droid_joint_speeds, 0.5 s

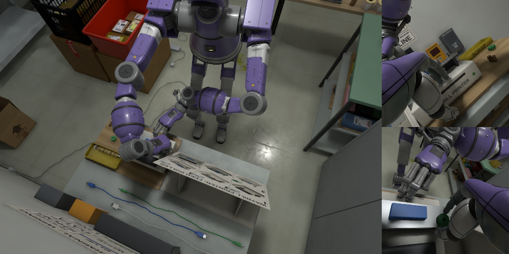R joints 107 16 -90 40 119 -99 -118, 550 -111 110, 0 0 -100, -79 62 0, 19, tips 14 23 124, 15 70 125, 7 43 74, -10 40 66. L joints 88 12 -109 108 -16 -71 97, 447 -153 52, 46 -26 -85, -73 43 -53, 60, tips 15 -10 124, 24 -85 125, 6 -84 125, -10 -40 66. Torso joints 432. Base. Camera 887 152 1086, -43 -15 -89, -22 97 -6

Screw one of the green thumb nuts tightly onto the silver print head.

[0.00, 0.00, 0.00, -0.02, 0.00, 0.00, 0.00, 0.87, 0.002, 0.010, 0.000, 0.000, -0.007, 0.000, 0.000, 0.000, 0.000, 0.000, 0.000, 0.000, 0.00, 0.00, 0.00, 0.00, 0.00, 0.00, 0.00, 0.39, 0.000, 0.000, 0.000, 0.000, 0.000, 0.000, 0.000, 0.000, 0.000, 0.000, 0.000, 0.000, 0.000, 0.000, 0.000, 0.000]
